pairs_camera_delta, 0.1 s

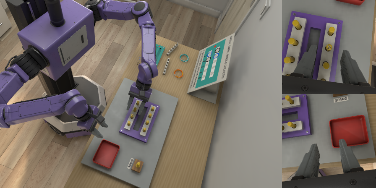R -167 154 951, 37 60 71, -32 80 -51, 40. L -31 72 1065, -30 84 46, -93 -37 7, 48. Base. Camera 1057, 12 -49 -86

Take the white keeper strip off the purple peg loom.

R: position x=+0 y=+0 z=+0 rotation rx=+0.0 ry=+0.0 rz=+0.0 | L: position x=+1 y=+2 z=+1 rotation rx=-0.1 ry=+0.0 rz=-0.2 | base forward=+0 left=+0 turn_left=+0.0
